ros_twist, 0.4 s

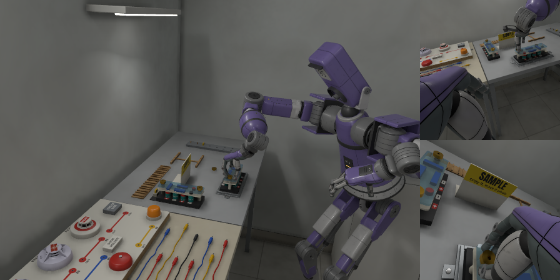R 519 -207 908, 1 -2 -100, 43 -90 2, 19, tips 16 29 124, 24 62 126, 6 64 125, -10 43 56. L 361 297 1062, -27 -32 -91, -76 65 0, 96, tips 15 12 123, 21 -106 124, 4 -106 125, -13 -107 122. Base. Camera 1233 985 1582, -42 -84 -35, -90 43 5

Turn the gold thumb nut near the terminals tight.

right_twist: {linear: {x: 0.001, y: -0.003, z: 0.002}, angular: {x: 0.01, y: 0.02, z: 0.70}}
right_gripper: {position: 0.026}
right_thumb: {thumb_x: 0.001, thumb_y: -0.016, thumb_z: 0.001}
right_index: {index_x: 0.001, index_y: 0.017, index_z: 0.002}
right_middle: {middle_x: 0.000, middle_y: 0.014, middle_z: 0.002}
right_ring: {ring_x: 0.000, ring_y: -0.003, ring_z: 0.000}
left_twist: {linear: {x: 0.000, y: 0.000, z: 0.000}, angular: {x: 0.00, y: 0.00, z: 0.00}}
left_gripper: {position: 0.096}
left_thumb: {thumb_x: 0.000, thumb_y: 0.000, thumb_z: 0.000}
left_index: {index_x: 0.000, index_y: 0.000, index_z: 0.000}
left_middle: {middle_x: 0.000, middle_y: 0.000, middle_z: 0.000}
left_ring: {ring_x: 0.000, ring_y: 0.000, ring_z: 0.000}
cmd_vel: {linear: {x: 0.000, y: 0.000}, angular: {z: 0.000}}
